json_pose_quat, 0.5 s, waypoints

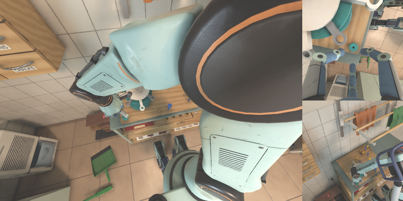R 297 297 106, 6 -13 -99, -94 32 -10, 46, tips 0 -31 147, 27 15 147, -27 15 147. Base. Camera 53 194 596, 48 -12 -87, -25 -97 0
{"arm": {"position": [0.297, 0.297, 0.106], "rotation": [0.015, 0.581, -0.811, 0.070], "gripper": 0.046, "thumb": [0.000, -0.031, 0.147], "index": [0.027, 0.015, 0.147], "middle": [-0.027, 0.015, 0.147]}, "base": [0.000, 0.000, 0.000]}

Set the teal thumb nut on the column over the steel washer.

{"arm": {"position": [0.297, 0.296, 0.052], "rotation": [0.014, 0.580, -0.811, 0.069], "gripper": 0.047, "index": [0.028, 0.016, 0.146], "middle": [-0.028, 0.016, 0.147]}}
